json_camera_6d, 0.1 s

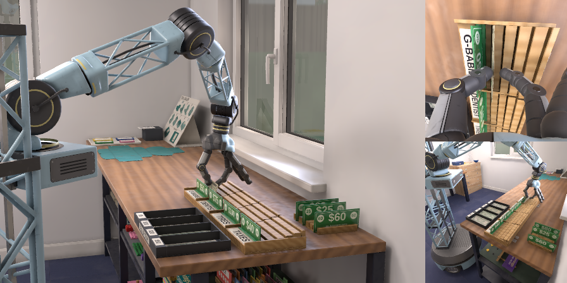R 4 142 2106, -14 98 12, 95 10 30, 12, tips 0 -19 176, 30 125 157, 0 17 178, -30 125 157. Base. Camera 539, 0 -99 -15
{"arm": {"position": [0.004, 0.142, 2.106], "rotation": [-0.285, -0.154, 0.946, 0.949, 0.095, 0.302], "gripper": 0.012, "thumb": [0.000, -0.019, 0.176], "index": [0.030, 0.125, 0.157], "middle": [0.000, 0.017, 0.178], "ring": [-0.030, 0.125, 0.157]}, "base": [0.000, 0.000, 0.000]}

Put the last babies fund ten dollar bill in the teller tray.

{"arm": {"position": [0.004, 0.141, 2.106], "rotation": [-0.286, -0.156, 0.946, 0.949, 0.093, 0.302], "gripper": 0.010, "thumb": [0.000, -0.015, 0.175], "index": [0.030, 0.124, 0.158], "middle": [0.000, 0.015, 0.178], "ring": [-0.030, 0.125, 0.157]}, "base": [0.000, 0.000, 0.000]}
